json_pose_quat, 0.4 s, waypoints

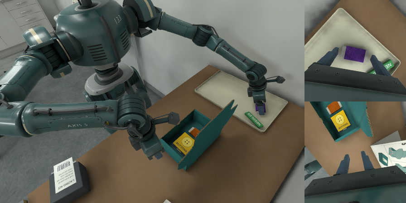R 516 -121 996, 8 14 -99, 96 -26 4, 36. L 632 473 807, 37 20 -91, 47 -88 0, 98. Base. Camera 703 -227 1459, -56 37 -74, 64 76 -11
{"right": {"position": [0.516, -0.121, 0.996], "rotation": [0.030, -0.791, -0.607, -0.073], "gripper": 0.036}, "left": {"position": [0.632, 0.473, 0.807], "rotation": [0.052, -0.948, -0.236, -0.209], "gripper": 0.098}, "base": [0.000, 0.000, 0.000]}

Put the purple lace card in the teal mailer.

{"right": {"position": [0.516, -0.122, 0.996]}, "left": {"position": [0.634, 0.473, 0.802], "rotation": [0.055, -0.947, -0.235, -0.213], "gripper": 0.070}}
